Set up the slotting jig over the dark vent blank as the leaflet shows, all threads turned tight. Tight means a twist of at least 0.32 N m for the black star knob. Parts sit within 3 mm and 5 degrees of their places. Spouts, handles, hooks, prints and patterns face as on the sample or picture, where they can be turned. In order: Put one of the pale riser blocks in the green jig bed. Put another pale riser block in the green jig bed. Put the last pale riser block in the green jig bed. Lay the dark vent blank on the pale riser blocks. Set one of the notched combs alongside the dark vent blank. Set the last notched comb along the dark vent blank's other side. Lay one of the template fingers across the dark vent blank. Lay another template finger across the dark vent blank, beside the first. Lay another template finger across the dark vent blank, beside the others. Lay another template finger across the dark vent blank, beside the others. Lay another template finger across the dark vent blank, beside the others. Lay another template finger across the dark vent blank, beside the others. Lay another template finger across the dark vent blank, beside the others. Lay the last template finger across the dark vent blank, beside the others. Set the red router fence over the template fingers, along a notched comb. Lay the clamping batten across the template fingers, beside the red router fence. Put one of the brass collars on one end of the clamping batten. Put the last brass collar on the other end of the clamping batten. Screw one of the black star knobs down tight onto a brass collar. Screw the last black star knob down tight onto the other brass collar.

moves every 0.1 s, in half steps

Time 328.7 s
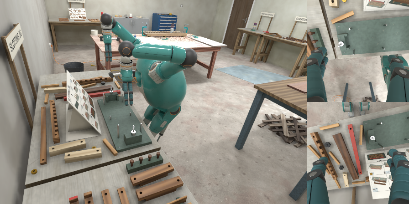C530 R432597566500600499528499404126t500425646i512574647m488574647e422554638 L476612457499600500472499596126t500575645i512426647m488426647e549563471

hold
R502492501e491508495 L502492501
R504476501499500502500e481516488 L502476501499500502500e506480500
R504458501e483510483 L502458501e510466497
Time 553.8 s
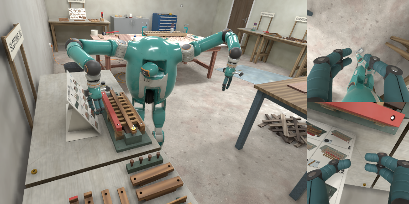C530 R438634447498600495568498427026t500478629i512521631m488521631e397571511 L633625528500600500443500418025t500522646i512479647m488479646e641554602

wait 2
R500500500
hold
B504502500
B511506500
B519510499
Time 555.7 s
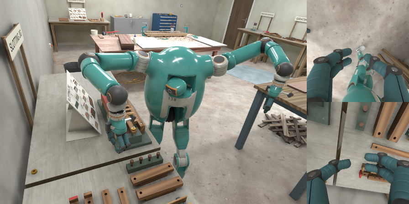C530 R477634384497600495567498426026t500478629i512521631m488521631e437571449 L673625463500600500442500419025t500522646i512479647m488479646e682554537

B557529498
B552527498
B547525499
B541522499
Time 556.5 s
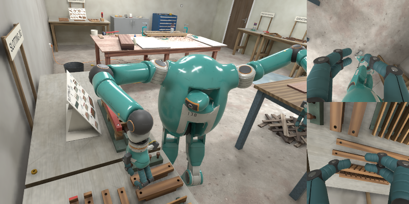C530 R498634350497600495567498426026t500478629i512521631m488521631e458571415 L694625428500600500441500419025t500522646i512479647m488479646e704554502

B505503500
hold
hold
hold
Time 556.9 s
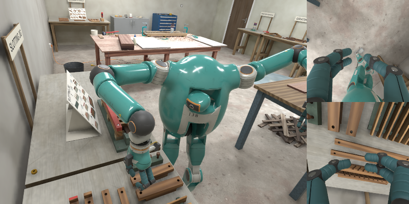C530 R499634350497600495567498426026t500478629i512521631m488521631e459571414 L695625427500600500441500419025t500522646i512479647m488479646e705554501

hold
hold
hold
hold
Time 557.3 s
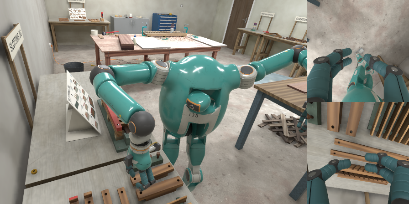C530 R499634350497600495567498426026t500478629i512521631m488521631e459571414 L695625427500600500441500419025t500522646i512479647m488479646e705554501

R486500503
R468502505
R441502511501498501500
R417502516500496503500
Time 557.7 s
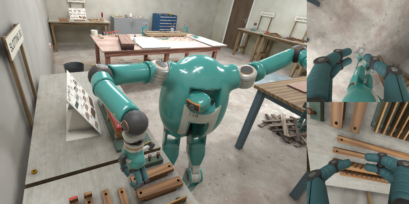C530 R492634351497600495567499426026t500478629i512521631m488521631e456571418 L695625427500600500441500419025t500522646i512479647m488479646e705554501

R403502519500496503500
R397504522502496504500
R396504523502494504500
R398504525
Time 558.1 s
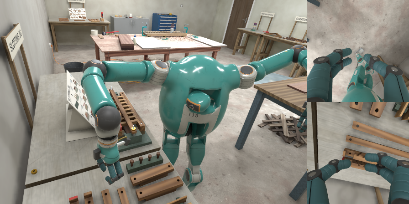C530 R470635355495600496570501428026t500478629i512521631m488521631e448571428 L695625427500600500441500419025t500522646i512479647m488479646e705554501

R399504526501496501500e476488543
R398504528502494504500
R398504528502494504500
R398508530502494504500
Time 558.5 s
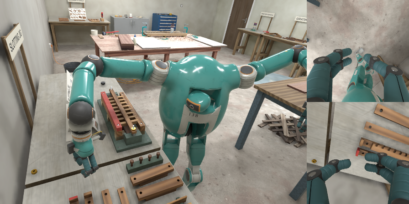C530 R448636361493600497572503431026t500478629i512521631m488521631e443569437 L695625427500600500441500419025t500522646i512479647m488479646e705554501

R401508530500494503500
R401510530500494503500
R399514532502494504500
R401518533502494504500
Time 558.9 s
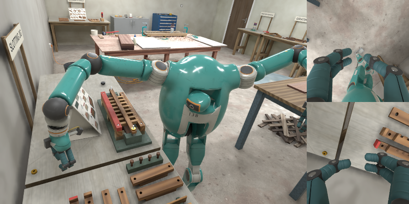C530 R426638368491600497575505435026t500478629i512521631m488521631e440569443 L695625427500600500441500419025t500522646i512479647m488479646e705554501

R402522535500494503500
R405524534499494504500
R406532536500494506500
R411542534502494504500
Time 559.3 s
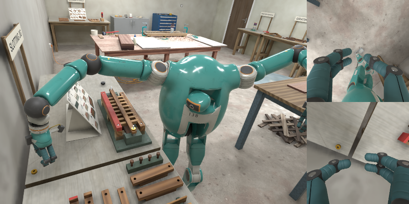C530 R405644376488599496578507438026t500478629i512521631m488521631e439571446 L695625427500600500441500419025t500522646i512479647m488479646e705554501

R419554531500494503500
R429564529500494503500e502528483
R444572525500496503500e503536479
R461570516500496503500
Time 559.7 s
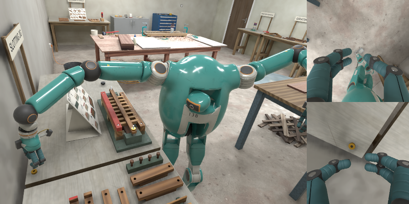C530 R391655381487599497580508441026t500478629i512521631m488521631e439579442 L695625427500600500441500419025t500522646i512479647m488479646e705554501

R478558509
R490544505
R496528502
R499516501
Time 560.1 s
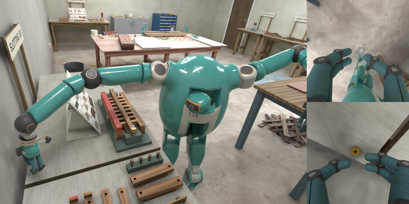C530 R386667383486599496581509442026t500478629i512521631m488521631e440586439 L695625427500600500441500419025t500522646i512479647m488479646e705554501

hold
hold
hold
R496504504
R492508509
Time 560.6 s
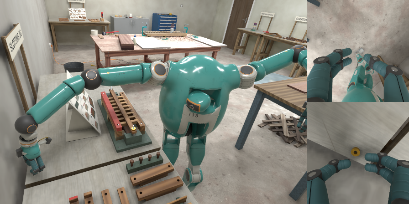C530 R386668383486599496581509442026t500478629i512521631m488521631e440586439 L695625427500600500441500419025t500522646i512479647m488479646e705554501

R492520509
R493530507
R496536504
R499532501t500505500i500495500m500496500
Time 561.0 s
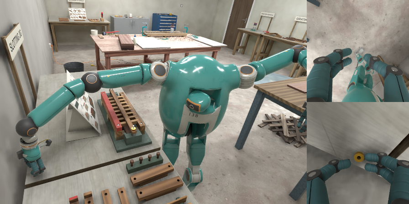C530 R384674385486599496581509442026t500478629i512521631m488521631e440590439 L695625427500600500441500419025t500522646i512479647m488479646e705554501

R501526499t500506500m500495500
R500514500i500495500m500495500
R500506500t500503500i500495500m500495500
R499506501t500498500i500500501m500495500
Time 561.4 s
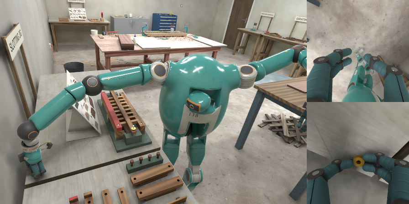C530 R385677385486599496581509442016t500483630i512516630m488516631e441593438 L695625427500600500441500419025t500522646i512479647m488479646e705554501

Rm500495500
Rt500500499i500499500m500500499
Rt500503499i500498500m500500499
hold
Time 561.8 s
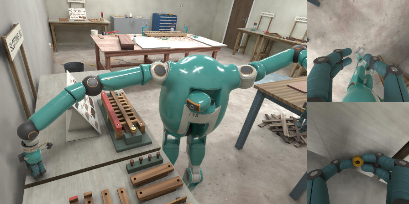C530 R385677385486599496581509442016t500481629i512516630m488514631e441593437 L695625427500600500441500419025t500522646i512479647m488479646e705554501

R499502501t500504499m500498499
R499490501t500503499i500498500
R500470500
R501438496499498501500i500497499m500497499
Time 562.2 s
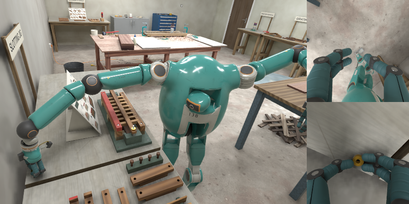C530 R384674385486599496581509442014t500483629i512515630m488514630e440591439 L694625427500600500441500419025t500522646i512479647m488479646e705554501

R507412493500494500500
R516402485500488500500
R525404476500482500500
R537414469501474499500
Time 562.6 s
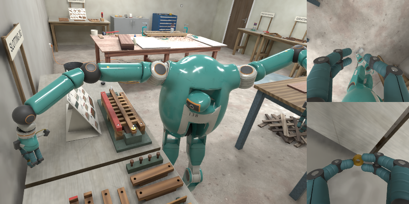C530 R388655382486599495586510449014t500483629i512515630m488514631e439579443 L695625427500600500441500419025t500522646i512479647m488479646e705554501

R550428464501468499500e503458503
R562446462500464500500e502464507
R569462464500464500500
R578474466500462500500
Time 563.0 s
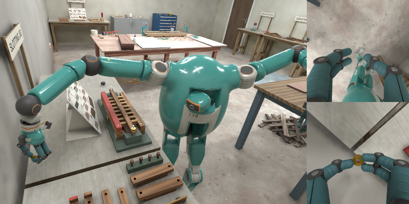C530 R398643375487599492595510469014t500483629i512515630m488514631e439571445 L695625427500600500441500419025t500522646i512479647m488479646e705554501

R584478469500462500500
R592484474501464499500
R600486478501464499500
R601488482499466499500
